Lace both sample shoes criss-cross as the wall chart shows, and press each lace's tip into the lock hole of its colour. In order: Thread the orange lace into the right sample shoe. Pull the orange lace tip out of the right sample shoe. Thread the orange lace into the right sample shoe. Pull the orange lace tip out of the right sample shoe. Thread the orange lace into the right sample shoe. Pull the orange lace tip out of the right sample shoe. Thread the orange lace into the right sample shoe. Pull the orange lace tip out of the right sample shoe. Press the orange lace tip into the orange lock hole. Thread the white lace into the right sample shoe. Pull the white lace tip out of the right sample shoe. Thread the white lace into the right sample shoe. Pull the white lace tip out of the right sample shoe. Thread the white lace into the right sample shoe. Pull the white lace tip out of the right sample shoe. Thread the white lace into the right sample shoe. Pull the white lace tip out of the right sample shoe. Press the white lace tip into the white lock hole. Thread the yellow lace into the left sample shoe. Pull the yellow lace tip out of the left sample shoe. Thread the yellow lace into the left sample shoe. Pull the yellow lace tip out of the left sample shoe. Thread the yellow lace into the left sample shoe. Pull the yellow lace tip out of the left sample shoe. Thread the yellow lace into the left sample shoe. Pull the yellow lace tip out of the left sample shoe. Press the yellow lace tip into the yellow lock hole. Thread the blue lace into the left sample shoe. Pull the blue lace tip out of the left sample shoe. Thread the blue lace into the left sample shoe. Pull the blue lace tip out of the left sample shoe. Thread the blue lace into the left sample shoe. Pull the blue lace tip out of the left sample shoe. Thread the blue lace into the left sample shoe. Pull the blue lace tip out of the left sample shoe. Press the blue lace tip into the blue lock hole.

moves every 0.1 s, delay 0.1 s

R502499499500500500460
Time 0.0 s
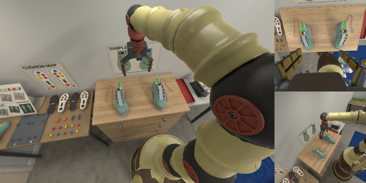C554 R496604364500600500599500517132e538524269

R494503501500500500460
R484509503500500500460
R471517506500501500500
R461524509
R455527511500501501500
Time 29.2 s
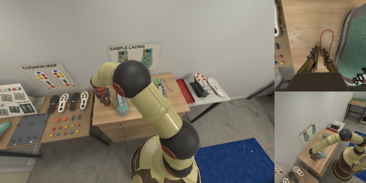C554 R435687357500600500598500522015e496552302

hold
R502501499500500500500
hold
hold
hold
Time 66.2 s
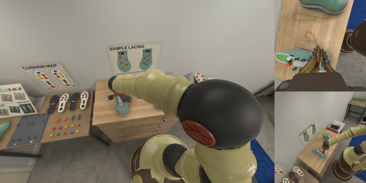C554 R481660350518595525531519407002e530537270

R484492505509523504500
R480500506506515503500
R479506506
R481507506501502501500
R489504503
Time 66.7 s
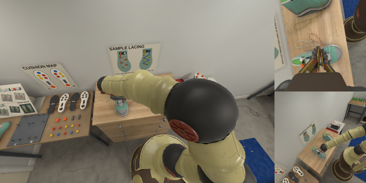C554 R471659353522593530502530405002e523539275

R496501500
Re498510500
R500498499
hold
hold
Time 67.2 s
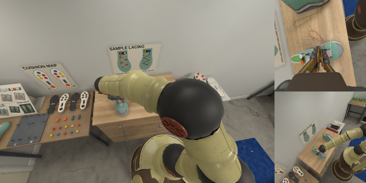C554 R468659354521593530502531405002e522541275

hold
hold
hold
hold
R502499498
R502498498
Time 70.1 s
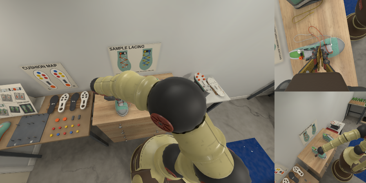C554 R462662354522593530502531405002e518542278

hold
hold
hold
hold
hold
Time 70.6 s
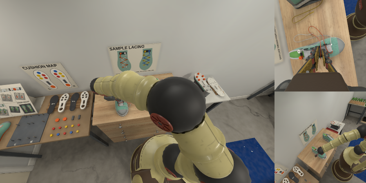C554 R462662354521593530502530405012e518543278

hold
R500494498500500498500
R496486496500500495500
R490483495500500487500
R486488497500500475500
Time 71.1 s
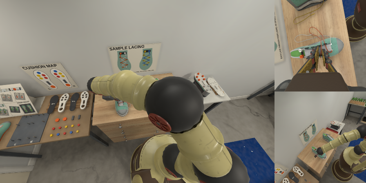C554 R460658353529591530504530405012e514543279

R484496500500501468500
R485500502500501469500
R491500502500501477500
R497499500501500487500
R501498497501500495500
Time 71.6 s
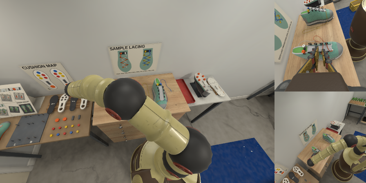C554 R455657353565570529515526405012e491555287

Re497524499
R501499499
hold
R500500501
Re500522498
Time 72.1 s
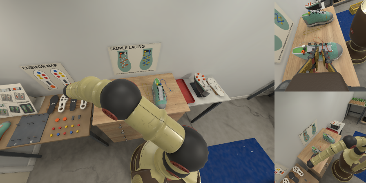C554 R454657353566569529515526405012e489556288

hold
hold
R500502499501504496500
R498506500503507491500
R497509501504509489500
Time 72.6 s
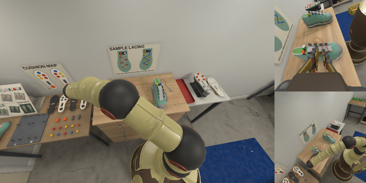C554 R453658354571565527512527404012e484560291

R497509501505509489500
R499507500505509489500
R500507498505508489500
R502506499504506492500
R504505500503503495500
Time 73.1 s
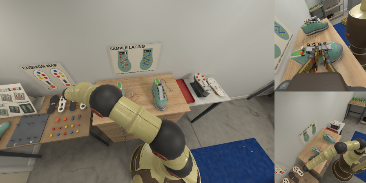C554 R452663353585549520503533406012e473573296

R507502501
R508502500
hold
hold
hold
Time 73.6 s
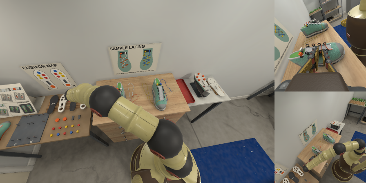C554 R454664354586547520503534406012e473574297

R502499500500500500488
R501499500
R500497500
R498496500
R494494500
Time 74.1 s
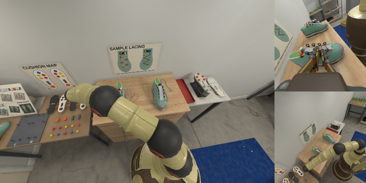C554 R453664354586547520503534406004e473574297

R490495500
R486494500
R485495501
R490495501
hold
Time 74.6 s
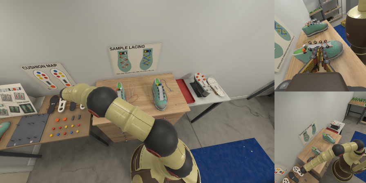C554 R447662355586547520503534406003e469577298

R502498498
hold
R501499499
hold
hold
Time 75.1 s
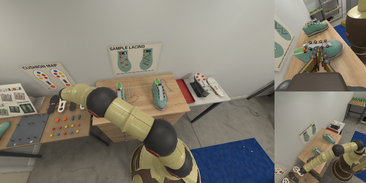C554 R446662355586547520503534406003e469577298

hold
R492489498495495505500
R481478496489489510500
R474464495485483512500
R476457494482480511500
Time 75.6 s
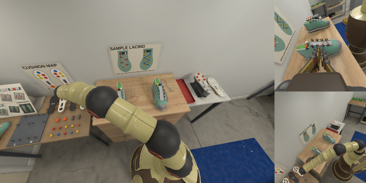C554 R440654354577558525514522403003e473569293

R477448494480477508500
R479442495478475505500
R480439495479474502500
R481438495480473501500
R481439493481471501500
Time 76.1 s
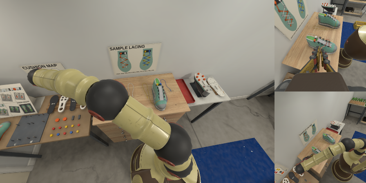C554 R428626351559575530554491417003e482553287

R481438493482470501500
R482438493484470501500
R482438494485469501500
R482439494487468500500
R482439495489468500500
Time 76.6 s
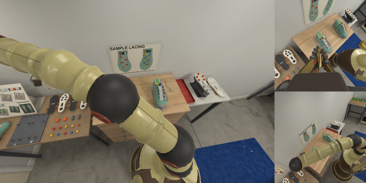C554 R418595348540585535589474463003e488544282

R482442494490469500500
R484447496492471499500
R487460505495477499500
R491475515497485499500
R494490525499493500500
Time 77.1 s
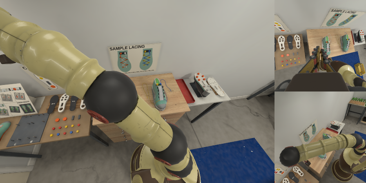C554 R409571350524589538595471508003e484544284

R497500529
R502512527500500501500
R507522521500499502500
R515535512500499504500
R520545506500499506500
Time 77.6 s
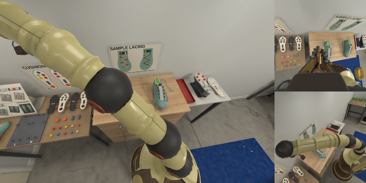C554 R411579362521590537596473511003e487545288

R523555503499499508500
R523560504498499509500
R523563505498499508500
R523564506498499508500
R523564504499499508500
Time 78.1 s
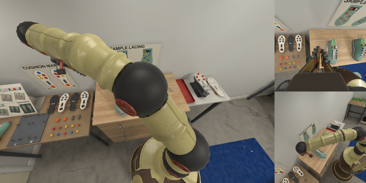C554 R420610365509593536598486513003e504538284

R524562503499499508500
R524561497499498507500
R523561492499499506500
R521558485499499505500
R519554480499500504500
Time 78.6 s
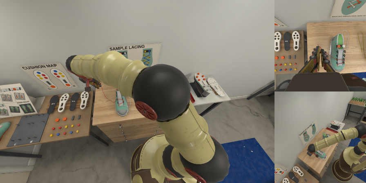C554 R431642364497594534599497516003e512539281

R517549474
R515546469500500501500
R514543465
R513542463
R513541463
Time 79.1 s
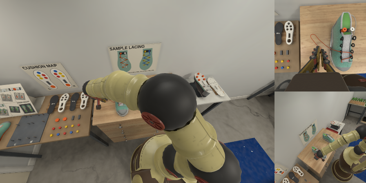C554 R438667349495594535599499516003e513541278

R513540464
R512533467
R509524470499500501500
R507514473
R506507475499500500514
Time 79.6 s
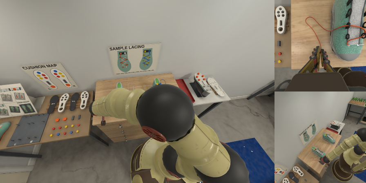C554 R442682333495594535599500516003e513545274

R505503483499499500512
hold
R501500499499500500500
hold
hold
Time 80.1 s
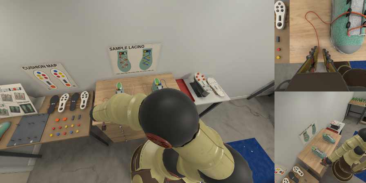C554 R443684329495594534599500516018e514544272

R502498501499500500500e496504502
R501497507492500498500e491503512
R500496515484500497500
R497496521478501497500
R497498520478501497500
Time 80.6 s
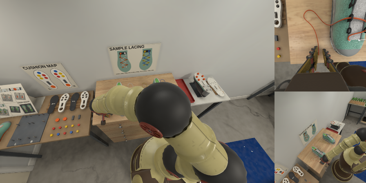C554 R442683334498599516599499516018e510545280

R497498514484500498500
R500499507492499499500
R502499501497500500500
R502499499
hold
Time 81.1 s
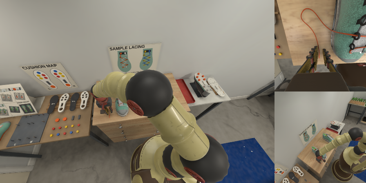C554 R442683337500600500599500516018e506547287

hold
hold
hold
hold
hold
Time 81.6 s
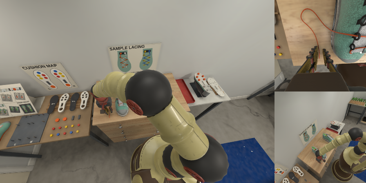C554 R442683337500600500599500516018e506547287

hold
hold
hold
hold
hold
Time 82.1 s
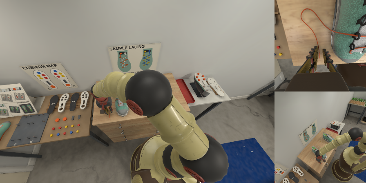C554 R442683337500600500599500516018e506547287

hold
hold
hold
R500504497500503500500
R499509495500506500500
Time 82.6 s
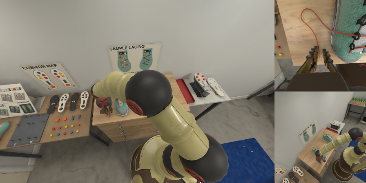C554 R441684337500600500599500514018e506547288

R500510495500505500500
R500507497
R502504498
hold
hold
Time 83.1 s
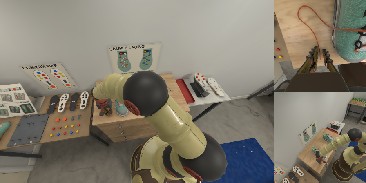C554 R441687336500600500599500510018e504548288

R502502499500500500491
R502502499500500500491
R502502499500500500491
hold
hold
